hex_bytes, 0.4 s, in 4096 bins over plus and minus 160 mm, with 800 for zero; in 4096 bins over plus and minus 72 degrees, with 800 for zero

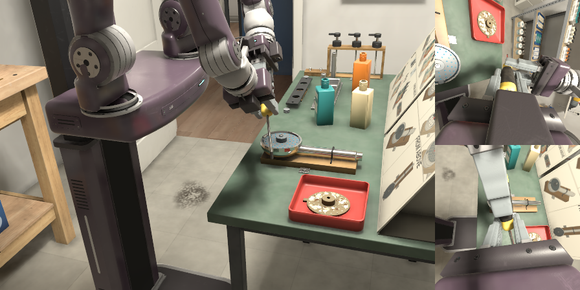R 80 388 922, 41 72 56, 91 -30 -27, 27. L 80 362 955, -1 66 -75, -39 -69 -61, 30. Base. Camera 577, -3 45 89, 100 7 0

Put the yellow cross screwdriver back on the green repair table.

800800800800800800FFF7FE7FE7DE8017FC7FE77A800800800
